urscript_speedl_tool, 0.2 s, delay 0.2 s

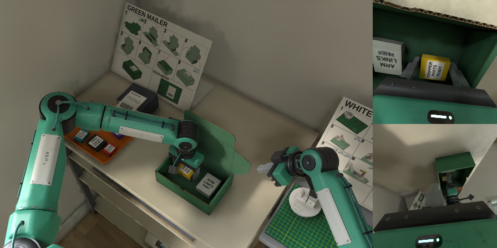R 224 925 559, -51 78 36, -59 0 -81, 0. L -5 1080 649, -1 100 1, -81 -1 58, 70. Base. Camera 1896, 0 78 62, 100 0 0

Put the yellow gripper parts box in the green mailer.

speedl(in_tool([0.000, 0.000, 0.000, 0.00, 0.00, 0.00]), a=5) # right
rq_move(255) # right
speedl(in_tool([0.000, 0.001, -0.078, 0.00, 0.00, 0.00]), a=5) # left
rq_move(92) # left
set_base([0.000, 0.000, 0.00])
